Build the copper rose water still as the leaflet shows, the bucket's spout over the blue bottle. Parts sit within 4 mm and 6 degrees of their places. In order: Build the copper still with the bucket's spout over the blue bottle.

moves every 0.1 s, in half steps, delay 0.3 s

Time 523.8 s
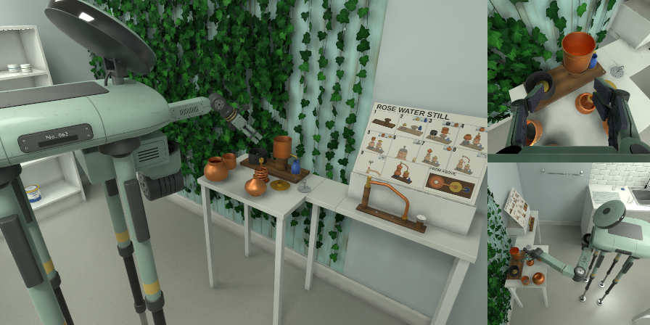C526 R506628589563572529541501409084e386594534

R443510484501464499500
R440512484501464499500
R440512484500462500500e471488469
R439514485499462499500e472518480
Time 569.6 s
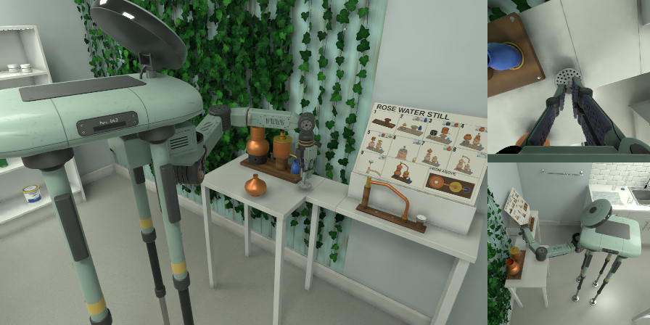C526 R564659552504600503554500416011e471597564

R448412533499496501500
R444416543499496501500
R442424553499496501500
R441430560500496500500
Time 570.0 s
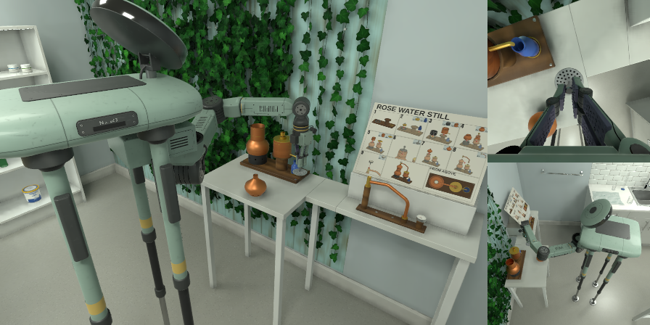C526 R556642553505600503556500417011e464588563

R440436567500496500500
R441440571501494501500
R444448574500494503500
R444452580500496503500
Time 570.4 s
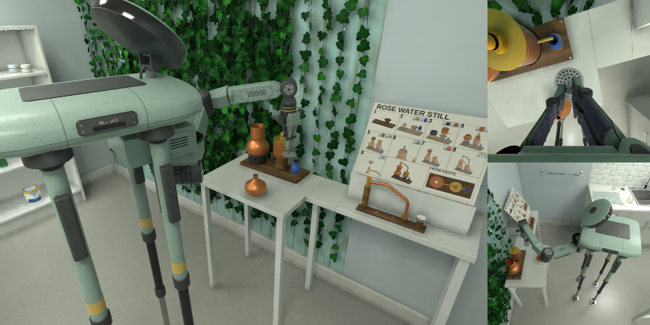C526 R544625564505600502559499419011e452581562

R444458583500496500500
R444460585501494499500
R448466590
R453472591501496501500
